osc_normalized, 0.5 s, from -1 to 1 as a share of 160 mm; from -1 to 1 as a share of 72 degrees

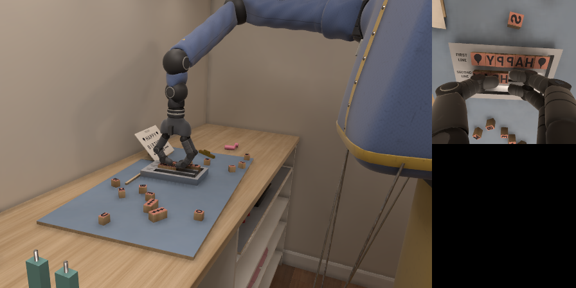R 688 -185 49, 0 1 -100, -100 8 0, 17, tips 0 -21 159, 15 18 161, -15 19 160. Base. Camera 328 868 455, 19 -94 -28, -98 -21 5

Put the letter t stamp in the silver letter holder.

[-0.026, -0.021, 0.109, -0.002, -0.002, -0.017, 0.77, 0.000, 0.000, 0.000, 0.000, 0.000, 0.000, 0.000, 0.000, 0.000, 0.000, 0.000, 0.000]
